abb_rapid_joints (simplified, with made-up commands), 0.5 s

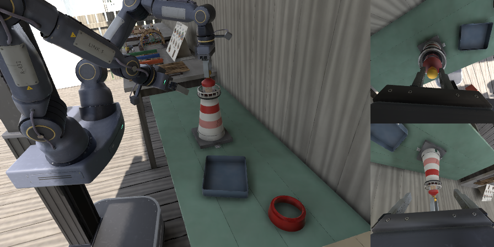R joints -11 15 15 130 -28 -4 -2, 426 7 335, 53 58 -61, -74 67 0, 110. L joints 5 42 29 69 -38 81 -170, 564 160 326, 1 0 -100, -31 -95 0, 34. Torso joints 536. Base. Camera 504 -783 661, -5 85 -52, 99 0 -10
T_ROB_R: MoveAbsJ [-10.8,15.5,14.8,129.6,-28.0,-3.6,-2.1], v10, fine, tool0;
T_ROB_R: g_MoveTo 110.0;
T_ROB_L: MoveAbsJ [4.6,42.4,28.8,69.3,-38.4,81.3,-170.2], v10, fine, tool0;
T_ROB_L: g_MoveTo 34.2;
Set_torso [536.0];
Set_base [0.0,0.0,0.0];

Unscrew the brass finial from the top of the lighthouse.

T_ROB_L: MoveAbsJ [4.8,42.6,29.2,69.0,-38.6,81.6,-172.9], v10, fine, tool0;
T_ROB_L: g_MoveTo 0.2;
